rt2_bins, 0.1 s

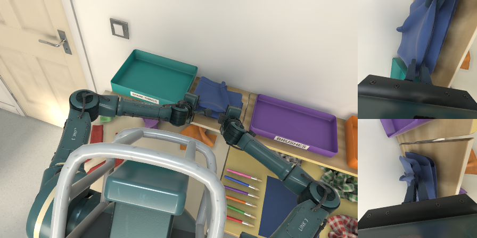R 637 -81 375, 84 19 -51, -52 0 -85, 7. L 635 50 376, 84 -13 -53, -53 -1 -85, 10. Base. Camera -55 -56 1167, 59 15 -80, 33 -94 7

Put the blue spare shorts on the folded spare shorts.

0 129 128 129 128 128 129 187 129 128 129 128 128 128 201 128 128 128
